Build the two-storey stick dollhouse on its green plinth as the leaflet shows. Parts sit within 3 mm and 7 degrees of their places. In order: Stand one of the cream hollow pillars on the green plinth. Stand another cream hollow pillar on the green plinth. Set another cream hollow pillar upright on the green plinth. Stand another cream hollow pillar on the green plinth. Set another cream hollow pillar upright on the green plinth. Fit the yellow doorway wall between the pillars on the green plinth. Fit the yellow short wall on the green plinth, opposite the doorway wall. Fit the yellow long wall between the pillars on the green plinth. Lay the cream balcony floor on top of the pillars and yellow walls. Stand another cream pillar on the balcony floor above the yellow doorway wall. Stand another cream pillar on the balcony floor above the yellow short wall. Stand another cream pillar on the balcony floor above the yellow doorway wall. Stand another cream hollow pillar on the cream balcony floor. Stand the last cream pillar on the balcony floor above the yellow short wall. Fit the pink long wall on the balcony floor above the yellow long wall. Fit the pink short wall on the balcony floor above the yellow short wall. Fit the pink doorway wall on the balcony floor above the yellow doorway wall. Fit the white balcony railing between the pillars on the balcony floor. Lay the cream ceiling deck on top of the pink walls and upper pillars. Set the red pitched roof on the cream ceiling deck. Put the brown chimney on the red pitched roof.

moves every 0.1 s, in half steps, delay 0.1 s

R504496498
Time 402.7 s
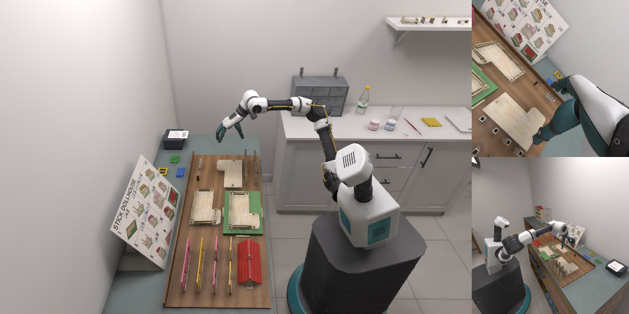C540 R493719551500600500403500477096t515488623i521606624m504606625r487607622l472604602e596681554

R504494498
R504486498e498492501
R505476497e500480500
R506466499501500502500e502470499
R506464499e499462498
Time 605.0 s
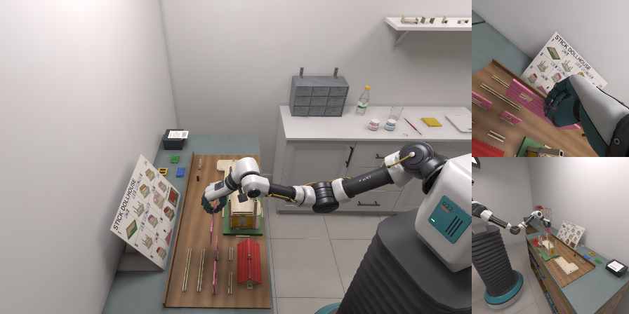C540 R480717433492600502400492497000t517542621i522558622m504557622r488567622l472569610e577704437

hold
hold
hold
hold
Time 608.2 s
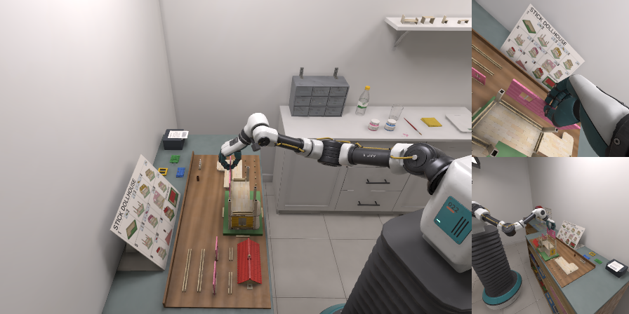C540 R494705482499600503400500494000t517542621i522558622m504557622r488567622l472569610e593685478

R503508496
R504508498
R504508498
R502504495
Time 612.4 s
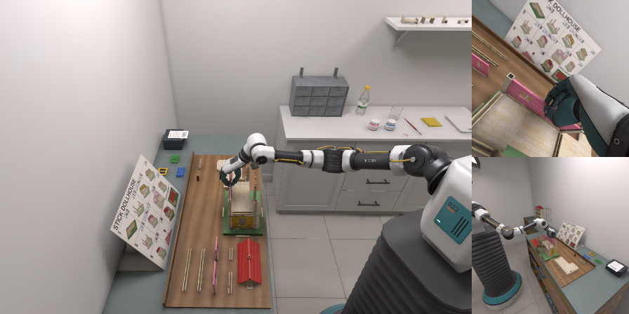C540 R494729482499600499400499494000t517542621i522558622m504557622r488567622l472569610e597693476

Rt500498500i500502500m500502500r500502500l500502500
R504492498t500496500i500504500m500504500r500505500l500505500
Rt499489501i500509501m500508501r500505500l500505500
Rt499487502i500509502m500509502r500502500l500502500
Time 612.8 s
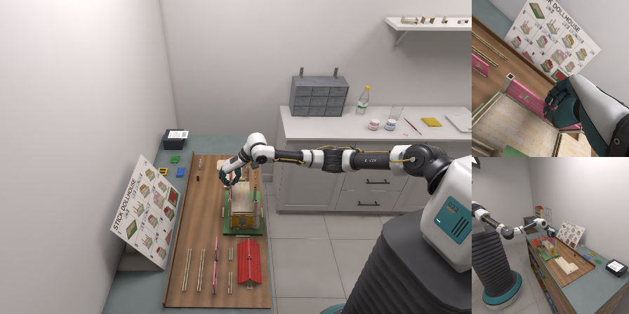C540 R494729482499600499400499494007t516539622i522561622m504560622r488570622l472572610e597692476

Rt499489502i499505502m500507503
R501496497t499493502i499503502m500505503
Rt500496501
hold
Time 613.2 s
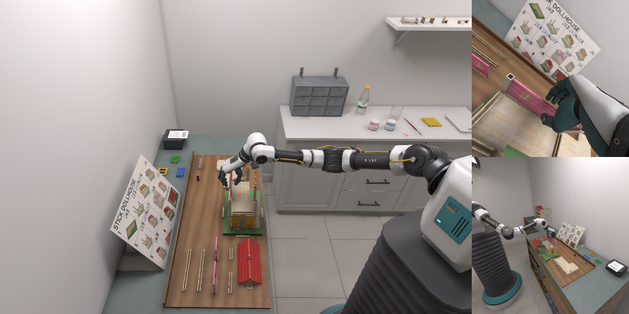C540 R494729482499600499400499494030t515525624i521570625m504570625r488571622l472573610e597692476

Rt500499500
R504494498t500501500i500499500m500499500r500496500l500496500
R504480498t500508498i500497499m500497499
R503462496t500503500i500497500m500497500
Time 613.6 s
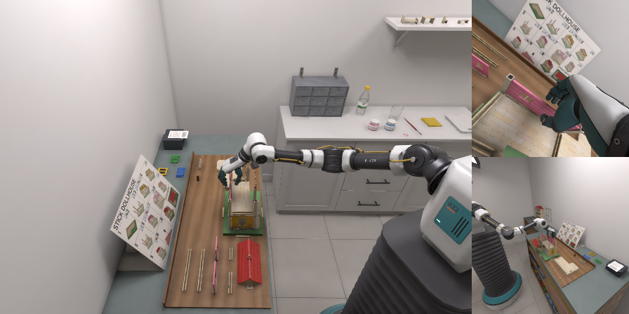C540 R494728482499600499400499494027t515527624i521568625m504569625r488568622l472570610e597692476

R499448483t501508498i500496499m500497499
R494446463501500502500t500498501i500499500m500499500r500499500
R487462431501502502500t500505499i500498499m500498499
R481484407501504502500t499496501i500502501m500501500
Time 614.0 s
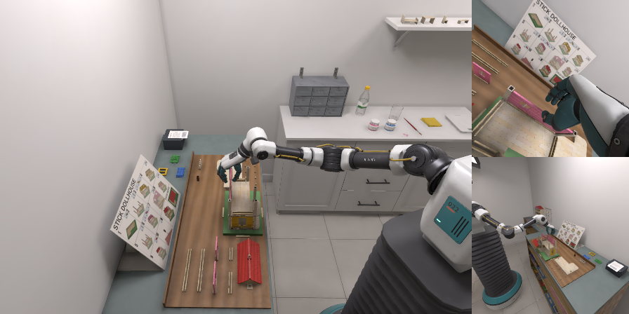C540 R493719478499600499400499494021t515530624i521566625m504566625r488567622l472569610e596691476

R478500391499504503500i500501501m500500501
R478508391501504502500
R479524399501504502500
R482540405502506504500
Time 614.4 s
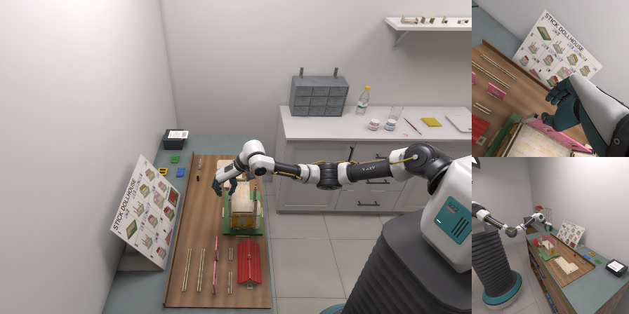C540 R487720456497600499400497498024t515528624i521567625m504566626r488567622l472569610e589699460

R484556415502506504500
R487570420502504504500
R485576425
R487576429501502502500
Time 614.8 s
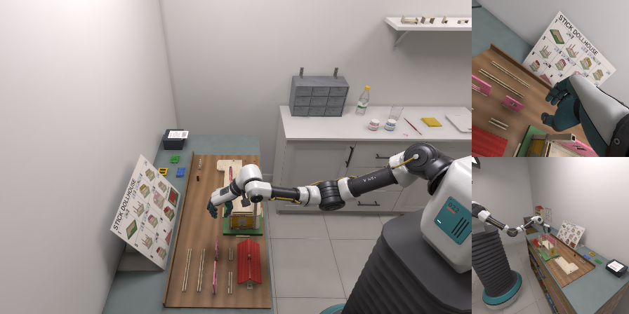C540 R483733438495600500400495501024t515527624i521566625m504566626r488567622l472569610e587706442

R487564440500502504500
R491554453
R496540473
R500524487
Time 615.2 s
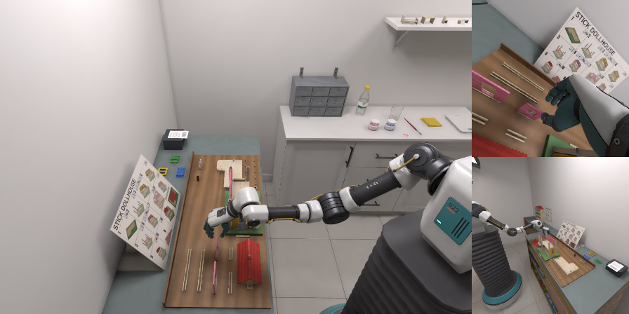C540 R480747427494600500400494502024t515527624i521566625m504566626r488567622l472569610e587709429

R503510496
hold
hold
hold
R501518497501500502500
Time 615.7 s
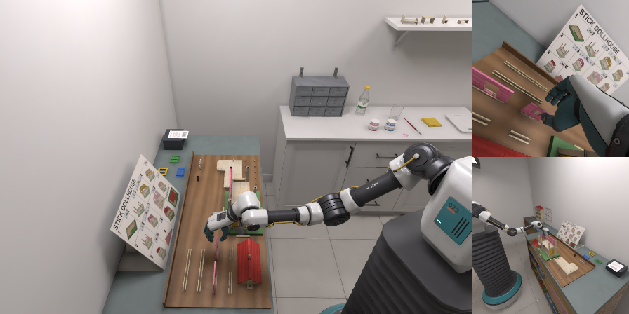C540 R480750426493600500400493502024t515527624i521566625m504566626r488567622l472569610e587710428

R501538497
R504540498
R502528499
hold
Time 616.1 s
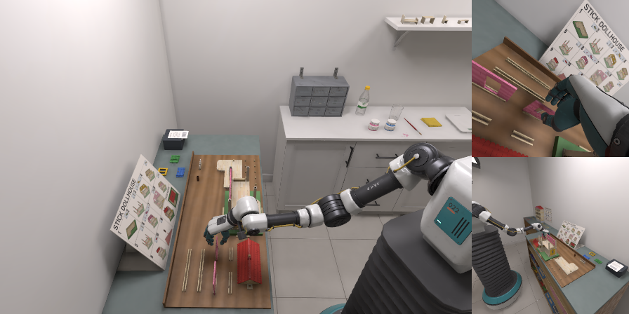C540 R480756426493600500400493502024t515527624i521566625m504566626r488567622l472569610e587710427

R504502498
hold
hold
Rt500503500i501498500m500498500
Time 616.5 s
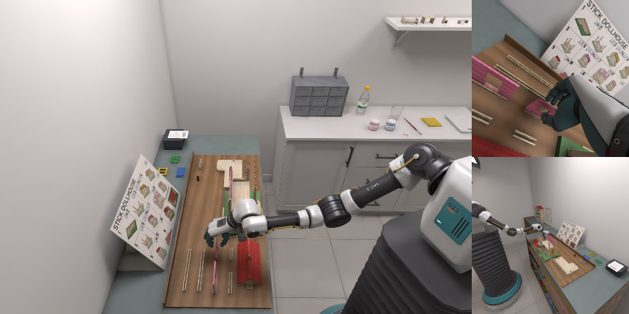C540 R480758426493600500400493502024t515527624i521566625m504566626r488567622l472569610e588710426

Rt501507499i501496499m500496498
Rt501509498i501496499m500496498
Rt501509498i500496499m500496498
Rt501508498i500496499m500496498
Rt501507498i500496498m500496498
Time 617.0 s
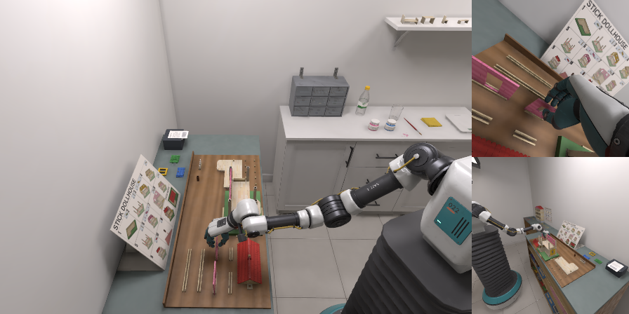C540 R480758426493600500400493502009t516537622i522561624m504561623r488567622l472569610e588710426

Rt501506498i500496498m500496498
Rt501506499i500496499m500496498
Rt500505499i500496498
Rm501496498
hold
